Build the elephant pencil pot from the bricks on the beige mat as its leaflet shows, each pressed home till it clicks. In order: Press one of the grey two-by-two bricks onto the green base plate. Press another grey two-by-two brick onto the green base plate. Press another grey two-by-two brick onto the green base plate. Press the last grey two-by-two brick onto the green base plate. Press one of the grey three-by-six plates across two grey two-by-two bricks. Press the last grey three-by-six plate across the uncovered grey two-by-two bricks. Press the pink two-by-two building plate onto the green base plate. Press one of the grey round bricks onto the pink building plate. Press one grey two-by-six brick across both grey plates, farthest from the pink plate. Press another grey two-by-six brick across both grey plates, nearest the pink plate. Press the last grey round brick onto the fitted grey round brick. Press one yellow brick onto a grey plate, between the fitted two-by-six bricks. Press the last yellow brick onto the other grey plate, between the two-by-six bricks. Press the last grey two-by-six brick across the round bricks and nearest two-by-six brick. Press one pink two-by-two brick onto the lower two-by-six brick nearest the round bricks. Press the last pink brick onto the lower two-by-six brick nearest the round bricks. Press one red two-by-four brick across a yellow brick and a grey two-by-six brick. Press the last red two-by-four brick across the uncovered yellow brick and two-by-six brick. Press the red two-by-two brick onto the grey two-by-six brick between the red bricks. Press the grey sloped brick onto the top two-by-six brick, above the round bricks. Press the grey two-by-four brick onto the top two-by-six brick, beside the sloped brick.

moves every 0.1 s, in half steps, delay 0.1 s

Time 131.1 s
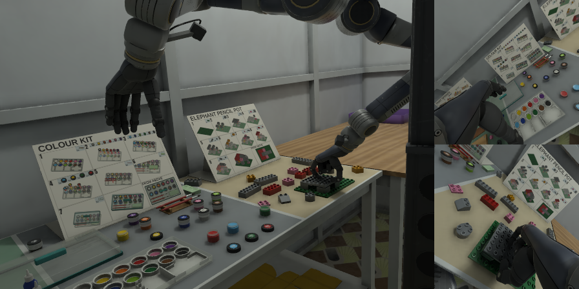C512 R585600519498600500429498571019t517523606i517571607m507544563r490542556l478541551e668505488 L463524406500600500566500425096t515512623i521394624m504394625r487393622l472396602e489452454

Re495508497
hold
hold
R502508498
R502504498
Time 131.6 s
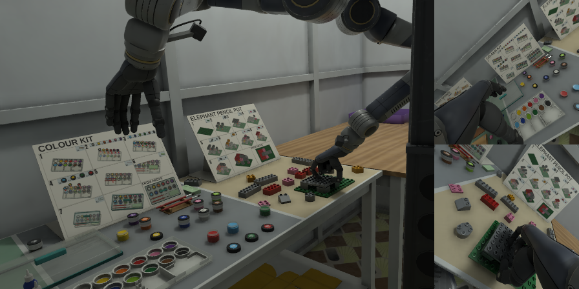C512 R585600519498600500430499571019t517523606i517571607m507544563r490542556l478542551e668505488 L463524406500600500566500425096t515512623i521394624m504394625r487393622l472396602e489452454

R502502498
R502500498t500506499i501494498r500501500
Rt500502499i500498499
Rt500499500i500501500r500499500
Rt500497500i500502500r500499500
Rt500496501i500503500
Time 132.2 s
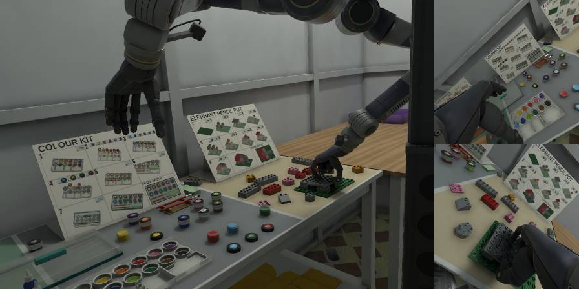C512 R585600519499600500429499571019t517523606i517571607m507544563r490542556l478542551e668504488 L462524406500600500566500425096t515512623i521394624m504394625r487393622l472396602e489452454

Rt500497500
hold
hold
Rt499499500
R503494495i499501500
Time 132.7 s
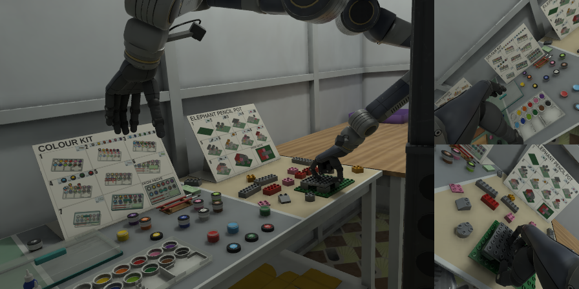C512 R585600518499600500429499571024t517520606i517573607m507544563r490542556l478541551e668504488 L462524406500600500566500425096t515512623i521394624m504394625r487393622l472396602e489452454

R506488491500500498500t500503500i500496500m500499511r500499510l500498508
R506490493t501510501i501489501
R503496496i500501500
Rt501509500
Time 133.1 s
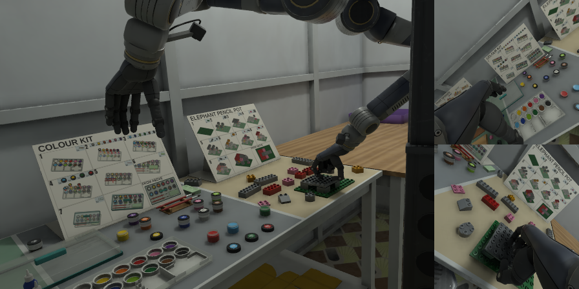C512 R585598517500600500429499571013t517527607i517567608m507543573r490540566l478539559e669503487 L462524406500600500566500425096t515512623i521394624m504394625r487393622l472396602e489452454

Rt500501500i501498499
Rt499496499i501491499m500500499r500500499l501500499
Rt500499500i501493500m500500501r500499500l501500500
Rt500502500i500496501
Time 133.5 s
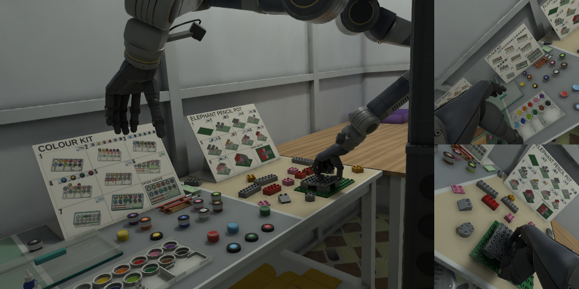C512 R585598517500600500429499571012t517528606i518565607m507543574r490541566l479539559e669503487 L462524406500600500566500425096t515512623i521394624m504394625r487393622l472396602e489452454

Ri500496501m500500501
Rt500503500
Rt500503500
Rt500500499i500498499r500501500
